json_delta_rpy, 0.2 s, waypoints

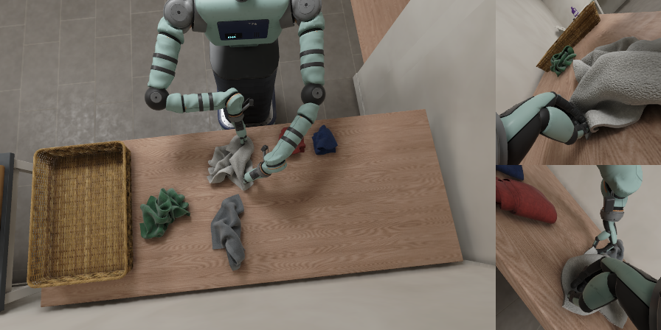R 450 -26 13, 6 1 -100, 98 17 6, 7, tips 13 33 102, 18 50 104, 3 55 104. L 641 -1 14, 1 -3 -100, -44 90 -3, 0, tips 14 -35 103, 17 -48 105, 4 -46 104. Base. Camera 816 -5 1186, -20 0 -98, 5 100 -1

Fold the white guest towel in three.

{"right": {"position": {"x": -0.1, "y": -0.1, "z": -3.7}, "rotation": {"roll": 0.0, "pitch": 0.2, "yaw": 0.0}, "grip": 0.19, "thumb": {"thumb_x": -1.0, "thumb_y": -8.0, "thumb_z": 2.0}, "index": {"index_x": 0.0, "index_y": 5.0, "index_z": 1.0}, "middle": {"middle_x": 0.0, "middle_y": 1.0, "middle_z": 1.0}}, "left": {"position": {"x": 0.1, "y": 0.8, "z": -3.4}, "rotation": {"roll": 0.2, "pitch": 0.1, "yaw": 0.0}, "thumb": {"thumb_x": 1.0, "thumb_y": -15.9, "thumb_z": -7.1}, "index": {"index_x": -1.0, "index_y": 12.0, "index_z": -5.0}, "middle": {"middle_x": 0.2, "middle_y": 3.3, "middle_z": -1.4}}, "base": {"forward": -0.1, "left": -0.2, "turn_left": 0.0}}
